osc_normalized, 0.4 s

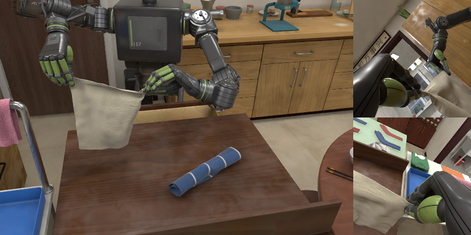R 610 -148 1085, 13 20 -97, 99 1 14, 0, tips 15 42 125, 22 53 126, 4 46 125, -12 47 122, -28 49 109. L 614 80 1080, 29 -91 -31, 12 36 -93, 0, tips 14 -39 125, 21 -51 126, 4 -46 125, -13 -47 122, -28 -49 110. Base. Camera 1407 209 1496, -84 -5 -54, -7 100 1

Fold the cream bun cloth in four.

[-0.009, 0.037, 0.086, 0.050, -0.011, 0.000, 1.00, 0.000, 0.000, 0.000, 0.000, 0.000, 0.000, 0.000, 0.000, 0.000, 0.000, 0.000, 0.000, 0.000, 0.000, 0.000, -0.008, -0.031, -0.060, 0.029, -0.098, -0.038, 1.00, 0.000, 0.000, 0.000, 0.000, 0.000, 0.000, 0.000, 0.000, 0.000, 0.000, 0.000, 0.000, 0.000, 0.000, 0.000, 0.000, 0.000, 0.000]
